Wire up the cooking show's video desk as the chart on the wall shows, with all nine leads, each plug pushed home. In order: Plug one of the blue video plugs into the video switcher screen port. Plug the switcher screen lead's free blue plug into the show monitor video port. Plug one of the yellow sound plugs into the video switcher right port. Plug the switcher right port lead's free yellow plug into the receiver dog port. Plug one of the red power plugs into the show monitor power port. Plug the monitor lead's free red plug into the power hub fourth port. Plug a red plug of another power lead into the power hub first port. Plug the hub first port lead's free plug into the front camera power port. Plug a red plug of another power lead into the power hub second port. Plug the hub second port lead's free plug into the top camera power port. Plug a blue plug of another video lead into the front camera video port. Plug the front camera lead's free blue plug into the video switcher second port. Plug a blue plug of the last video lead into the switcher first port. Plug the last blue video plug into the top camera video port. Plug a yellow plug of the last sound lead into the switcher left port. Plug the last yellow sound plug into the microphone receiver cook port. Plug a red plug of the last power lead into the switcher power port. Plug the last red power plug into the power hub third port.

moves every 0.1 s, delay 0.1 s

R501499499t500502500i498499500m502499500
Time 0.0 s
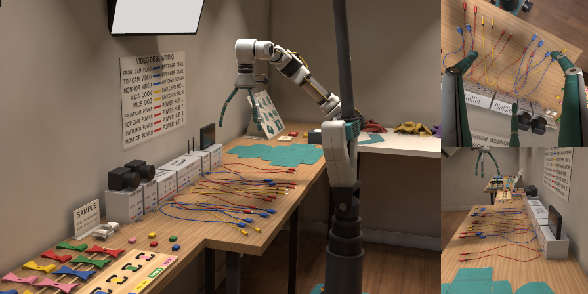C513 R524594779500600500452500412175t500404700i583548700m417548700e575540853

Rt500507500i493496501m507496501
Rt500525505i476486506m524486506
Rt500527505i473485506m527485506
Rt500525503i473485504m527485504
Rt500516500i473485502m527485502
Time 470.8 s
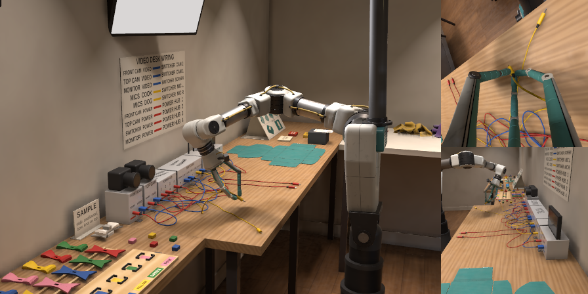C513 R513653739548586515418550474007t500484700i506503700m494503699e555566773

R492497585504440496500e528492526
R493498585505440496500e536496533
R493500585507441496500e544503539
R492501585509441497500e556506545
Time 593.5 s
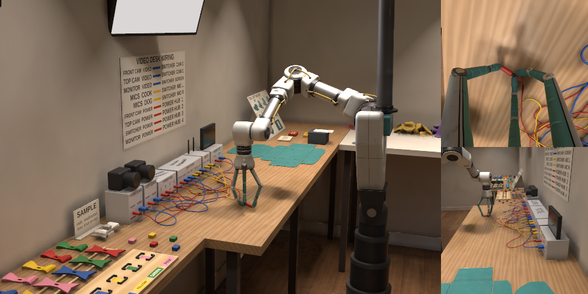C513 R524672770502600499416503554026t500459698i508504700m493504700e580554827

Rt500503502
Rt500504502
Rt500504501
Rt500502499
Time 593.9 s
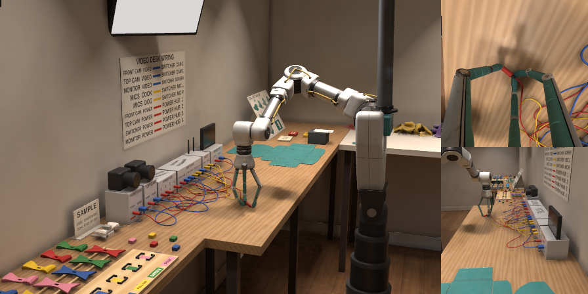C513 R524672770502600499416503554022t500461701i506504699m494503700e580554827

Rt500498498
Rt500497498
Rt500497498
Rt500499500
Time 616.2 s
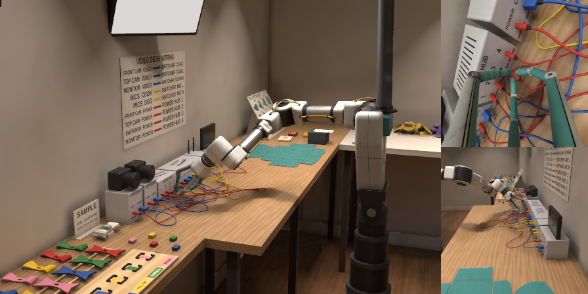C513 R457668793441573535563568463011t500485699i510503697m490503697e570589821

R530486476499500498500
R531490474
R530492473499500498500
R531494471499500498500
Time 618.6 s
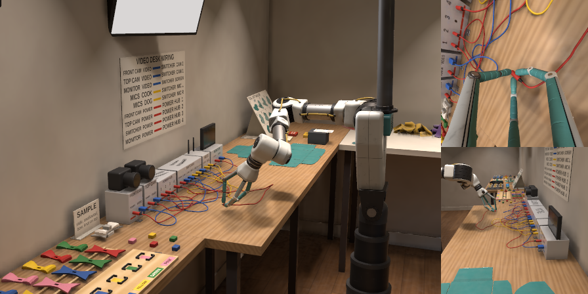C513 R506668756453584527573554457011t500485699i510503697m490503697e569586820

R499500500501500501500
R497502501502500503500
R494504503504500506500
R491507504505500508500
R490509505505500508500
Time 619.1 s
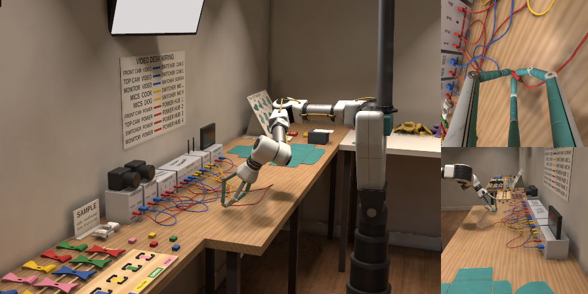C513 R505668757451582529571557458011t500485699i510503697m490503697e569587820

R491509504504500507500
R493508503503500506500
R495506501
hold
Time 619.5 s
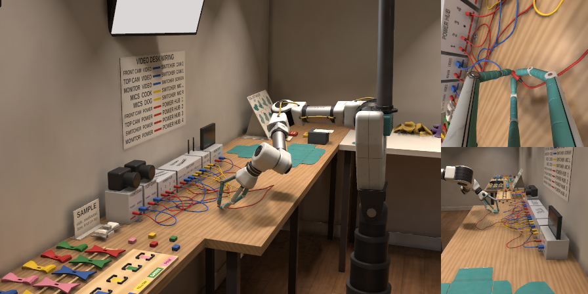C513 R501671759445577533566564461011t500485699i510503697m490503697e568590818

hold
hold
hold
Rt500493500i504502499m496502499
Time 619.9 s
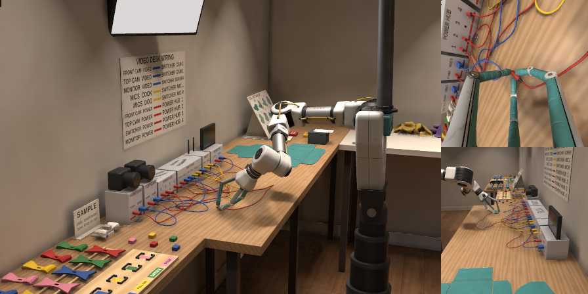C513 R501672759444576533565565461011t500485699i510503697m490503697e568591818

hold
Rt500493501i504502499m496502499
Rt500492501i507504501m493504501
Rt500493500i504504502m496504502
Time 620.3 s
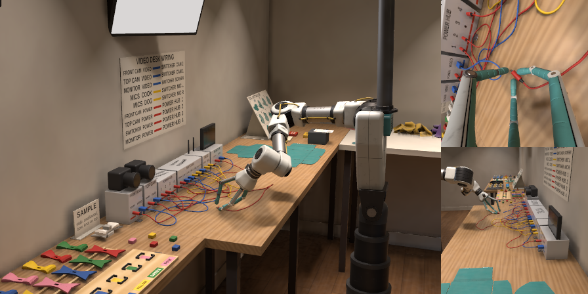C513 R501672759444576533565565461023t500477700i514506696m486506696e568591818

Rt500493500i501503502m499503502
Rt500493500i499502502m501502502
Rt500492500i497502502m503502502
Rt500493500i497502502
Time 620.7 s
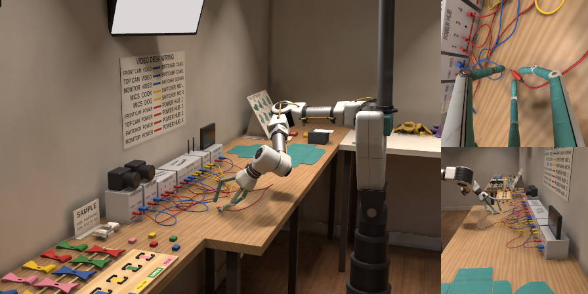C513 R501672759443576533565566461035t500467700i517508698m483508699e568591818

Rt500495500i498503502m502503502
Ri500504501m500505501
Ri502506501m498506501
Ri503506500m497506500
hold
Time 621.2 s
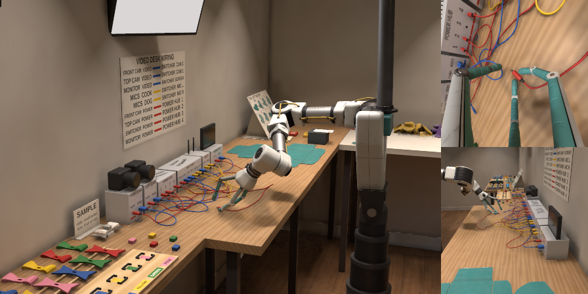C513 R500672759443575533565566461038t500460700i515509700m484510700e568591818

R501499499499500497500
R502495499496500492500
R503490498491501483500
R503485498484502473500i501498500m499498500
R503482497479503466500i501496500m500495500
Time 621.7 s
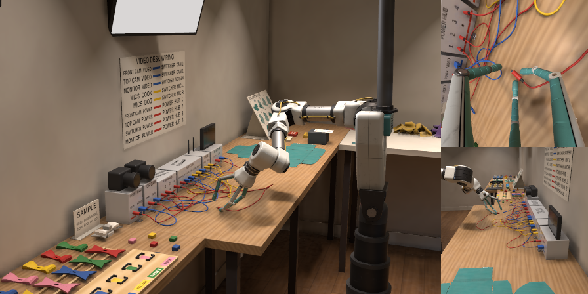C513 R501671759449581530569559459042t500460700i517513700m483513700e569589819

R503484496477503465500i500497500m501496500
R503489495479502469500m501500500
R502494496483501476500i499500500
R501497496489500484500
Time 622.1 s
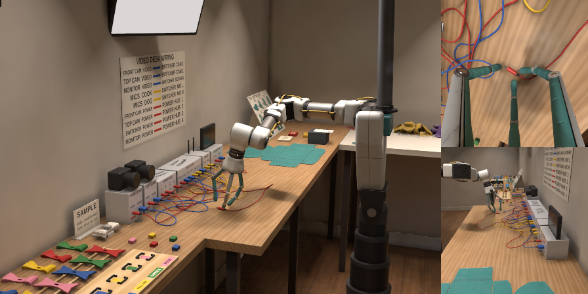C513 R504668757483598511583520447040t500460700i518510700m483509700e570584822

R501499497494500491500
R501499498
hold
hold
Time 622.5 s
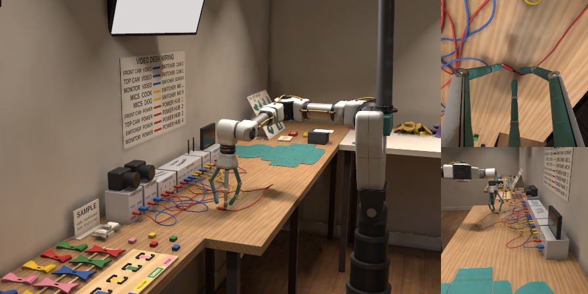C513 R505668756498600501584503446040t500460700i517510700m483510700e570585821

hold
hold
hold
R501500500
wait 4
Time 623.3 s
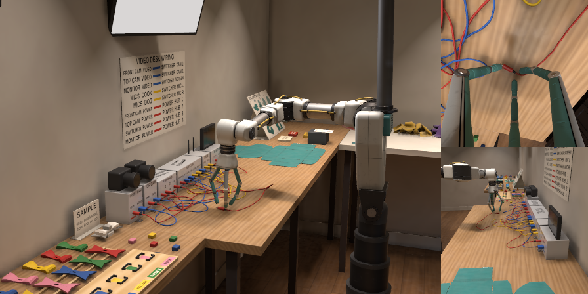C513 R505668756498600501584503446040t500460700i517510700m483510700e570585822

R500503499
R500507499
R501509499
R501508498501499500500
R500506499
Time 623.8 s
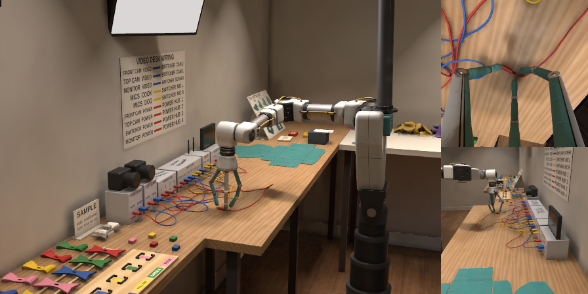C513 R505670757498600501584502446040t500460700i517510700m483510700e570586822

R499504499
R499503500500500500500
R499503500
Rt500499499
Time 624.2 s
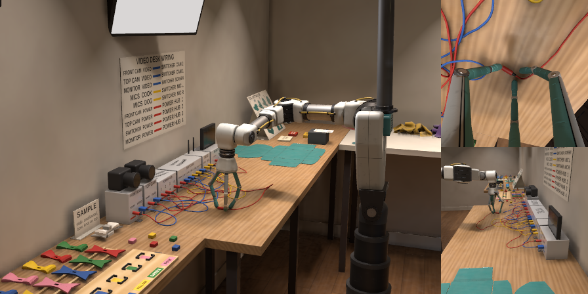C513 R505672757498600502585503447040t500460700i517510700m483510700e570587821

hold
hold
hold
Rt500501501
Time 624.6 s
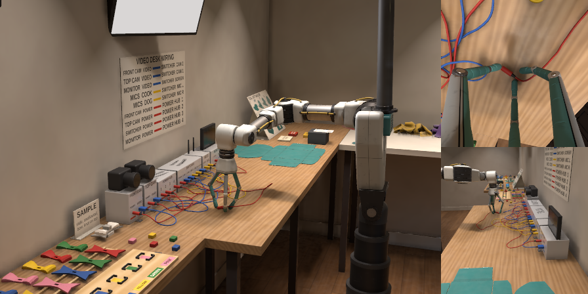C513 R505672757498600502585503447041t500459699i517510700m483510700e570587821

Rt500502502
Rt500503502
Rt500502500i496498501m504498501
Rt500502499
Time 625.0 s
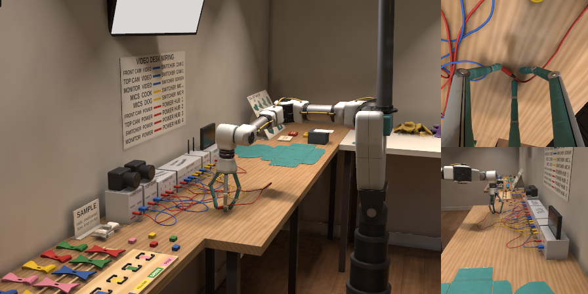C513 R505672757498600502585503447040t500461701i517510700m483510700e570587821

Rt500499498i495497501m505497501
Rt500498498i494497500m506496500
Rt500497498i493496499m507496499
Rt500499500i494497499m506497499
